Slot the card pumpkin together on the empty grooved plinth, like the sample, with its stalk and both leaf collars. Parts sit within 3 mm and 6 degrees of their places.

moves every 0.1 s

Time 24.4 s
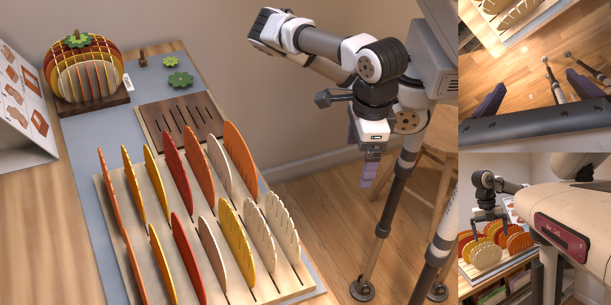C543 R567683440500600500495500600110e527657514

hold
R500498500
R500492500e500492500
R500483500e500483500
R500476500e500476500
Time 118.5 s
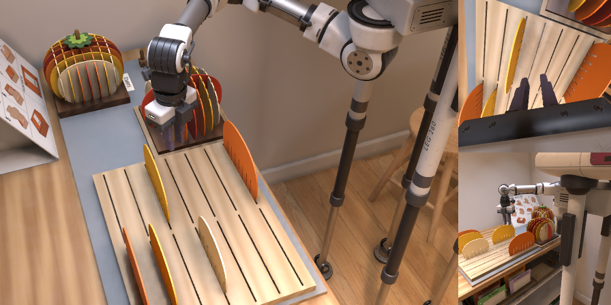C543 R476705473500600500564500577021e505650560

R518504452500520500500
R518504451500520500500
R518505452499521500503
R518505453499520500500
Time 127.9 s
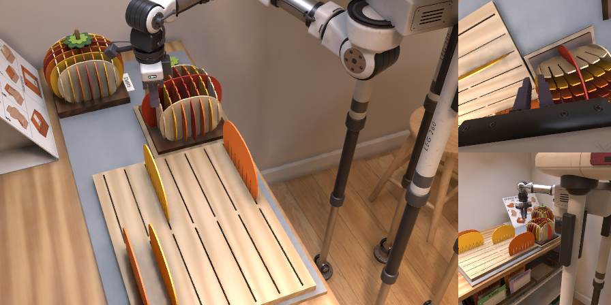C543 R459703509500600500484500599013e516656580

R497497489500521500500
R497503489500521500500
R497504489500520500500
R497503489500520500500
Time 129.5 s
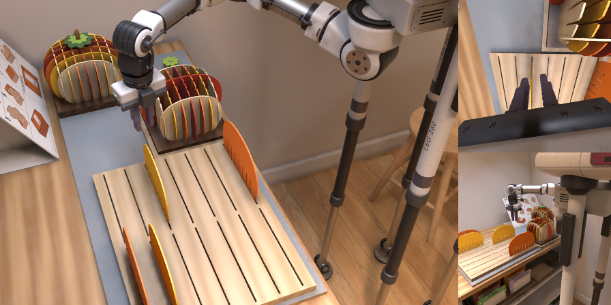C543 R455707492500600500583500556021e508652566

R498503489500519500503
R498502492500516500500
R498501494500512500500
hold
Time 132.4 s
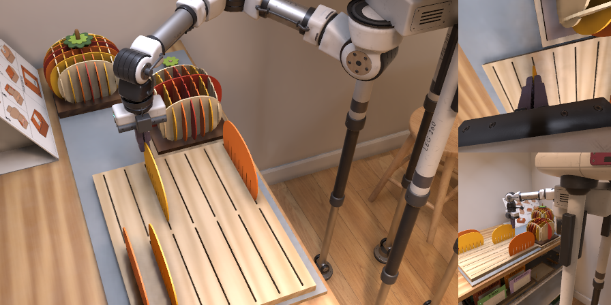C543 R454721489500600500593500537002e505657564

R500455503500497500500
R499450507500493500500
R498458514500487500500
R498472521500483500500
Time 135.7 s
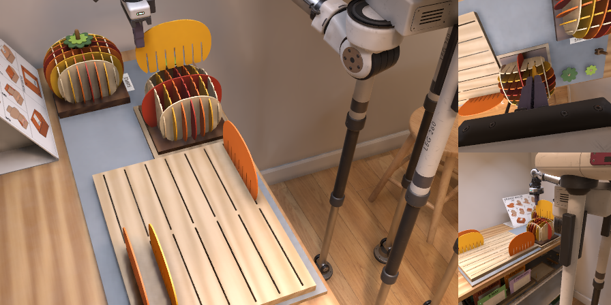C543 R448683541500600500463500593002e524650585

R500526500
R500532500
R500537500
R500537500
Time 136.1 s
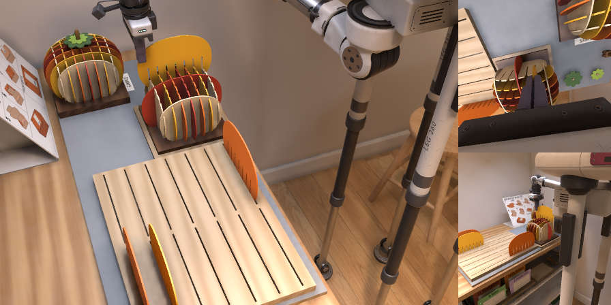C543 R448696541500600500463500593002e524656587

R500537500
R500536500
R501534500
R501530500
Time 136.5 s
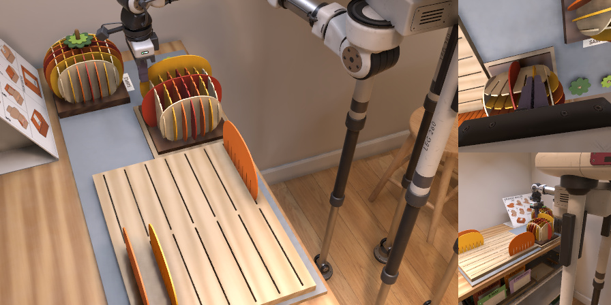C543 R448711541500600500463500593002e524663589

R500523500
R500516500
R500508500
hold
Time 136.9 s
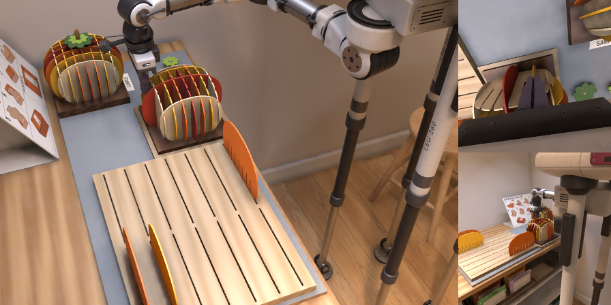C543 R448718541500600500463500593002e524667590

hold
R500501500500500500511
hold
hold
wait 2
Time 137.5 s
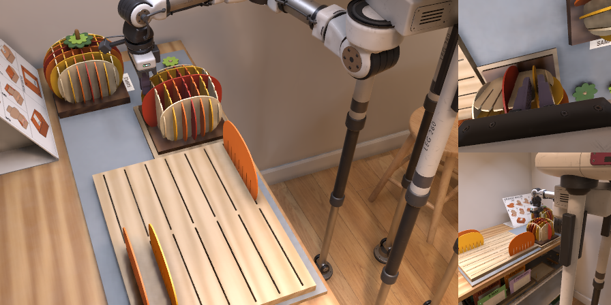C543 R448718541500600500463500593013e524667590

hold
hold
hold
R500487500
R500474499
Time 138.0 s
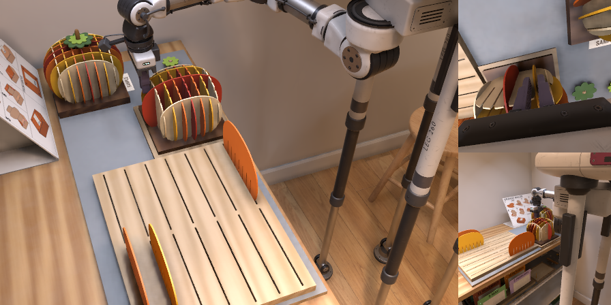C543 R448715541500600500463500593013e524666590

R500458496500501500500
R501452491500503500500
R502451480500508500500
R504458469500513500500
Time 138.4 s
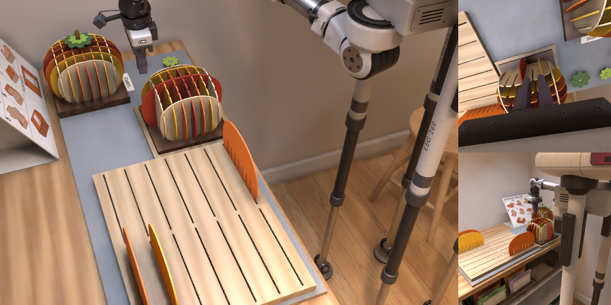C543 R449697535500600500470500595013e523657587

R506472459500517500500
R506487454500519500503
R506499451500519500500
R506506451500520500504
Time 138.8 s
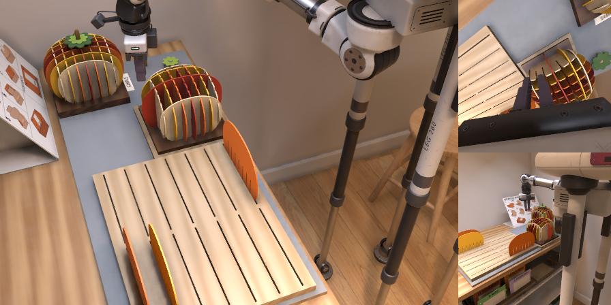C543 R452692517500600500495500600017e517651579

R506508451500520500500
R506509451499520500500
R506509450499520500500
R506509450499520500500
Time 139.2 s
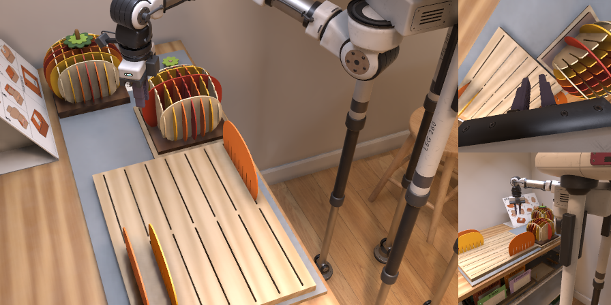C543 R455696497500600500523500597017e510650570

R506509450500520500500
R506509451500520500503
R506509451500520500500
R506508451499520500500
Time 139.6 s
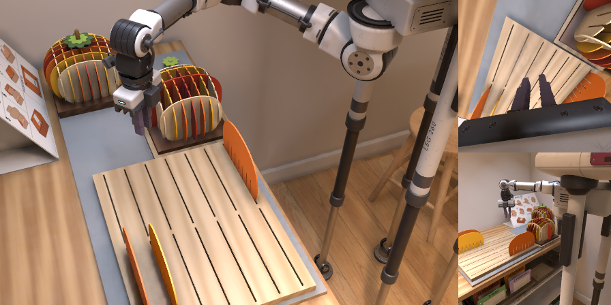C543 R458700478500600500549499587019e504649557

R506508451499520500500
R506509451500519501500
R506509451500519501500
R506509451500520500500
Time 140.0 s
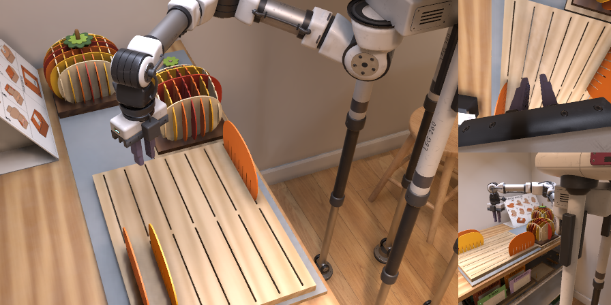C543 R460703458500600500570500571020e499649543

R506509451499520500500
R507509451500520500503
R507509452500519501500
R506508454500519501500
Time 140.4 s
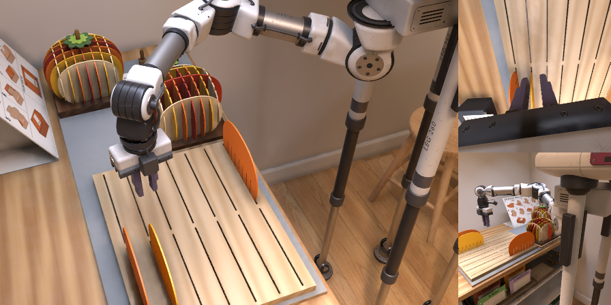C543 R463707439500600500587500550020e496650526

R504507462499515501500
R503505472499511500500
R502503486500506500500
R501501495
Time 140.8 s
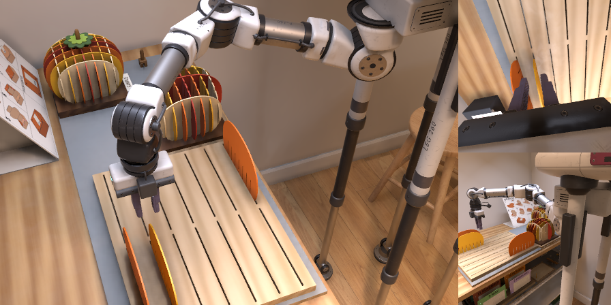C543 R465708429500600500593500537023e496651515

hold
hold
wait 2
R500509500
R500518501
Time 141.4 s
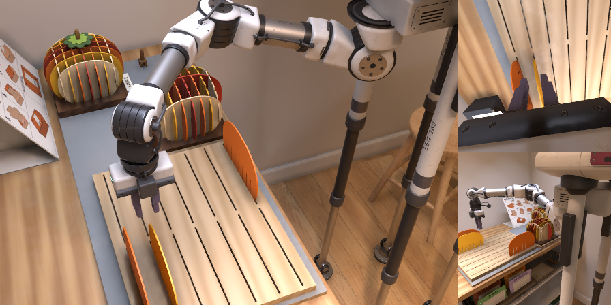C543 R465708429500600500593500537023e496652515

R500526501
R500526500499500500500
R501525500
R501521500
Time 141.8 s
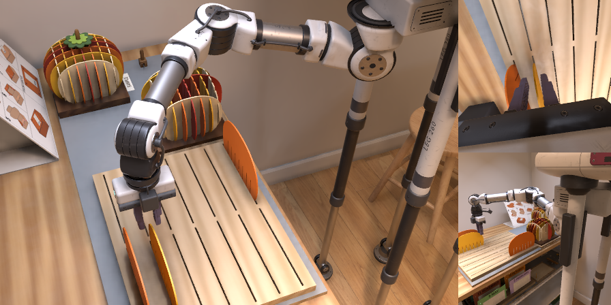C543 R465718429500600499593500537023e495657515

R500512500
hold
hold
R500500500500500500477
hold
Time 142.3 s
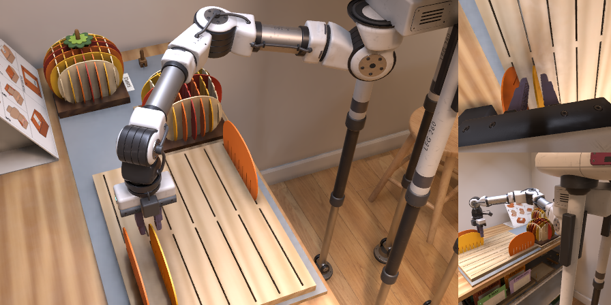C543 R465722430500600499593500537023e494658516

hold
hold
hold
hold
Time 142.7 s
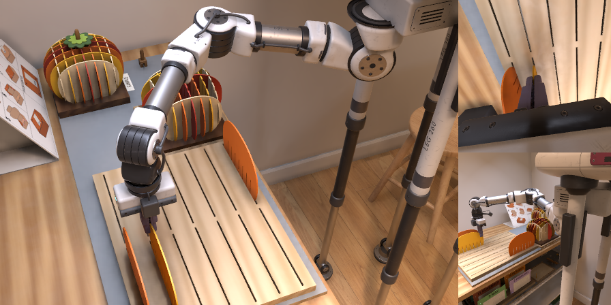C543 R465722430500600499593500537002e494658516

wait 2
R500487500
R500472501
R500456505500498500500
R499451512500494500500
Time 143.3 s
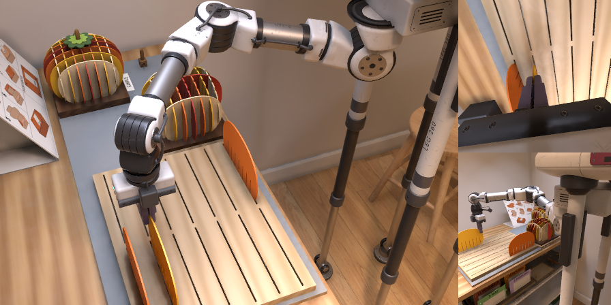C543 R465713430500600499592500538002e495654516

R498461524500488500500
R498476535500483500500
R497487541500480500500
R497489541500479499500
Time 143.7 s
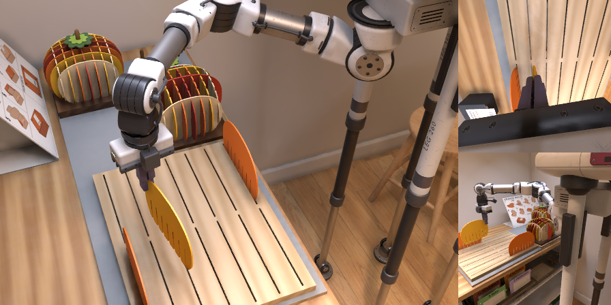C543 R464701442499600499582501557002e497648527

R498489541500479499500
R498489541500479499500
R498489542500479500500
R497489542501479500500
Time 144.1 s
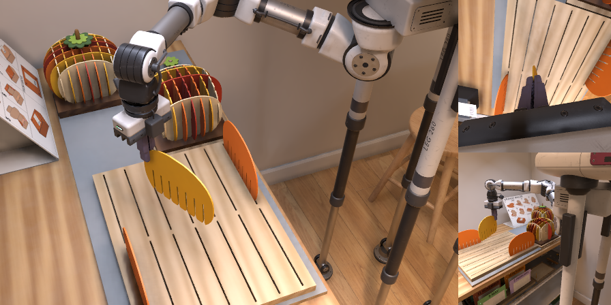C543 R462697459500600499562501578002e499647542

R497489542501479500500
R497489541500479500500
R498489541500479499500
R498489541500479499500
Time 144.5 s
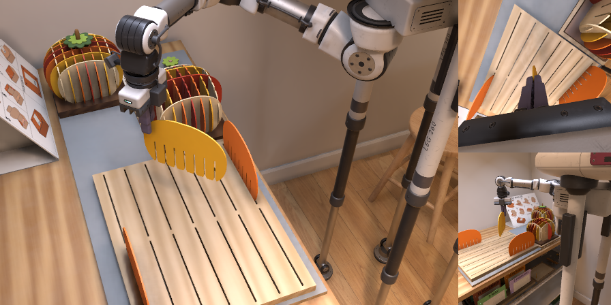C543 R461693475500600499537501593002e503647555

R498489541500479500500
R497489542500479500500
R497489542501479500500
R497489541501480500500
